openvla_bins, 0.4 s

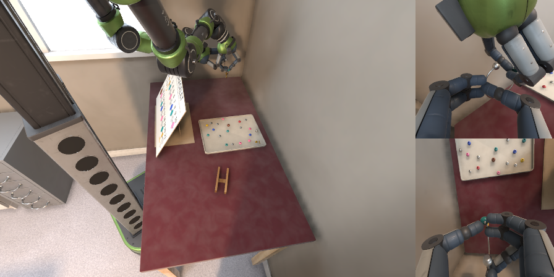R 103 -340 960, 13 75 65, -98 20 -3, 2, tips 0 -10 129, 12 11 131, -12 6 130. L 90 -398 985, 97 26 -1, -25 95 -18, 0, tips 0 3 129, 12 -6 132, -12 -6 132. Base. Camera 732, 2 -64 -77

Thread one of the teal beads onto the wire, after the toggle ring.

128 128 128 128 128 128 18 128 124 129 128 134 130 128 131 128 128 128 128 128 128 128 0 128 129 129 128 128 128 128 127 129 128 128 128
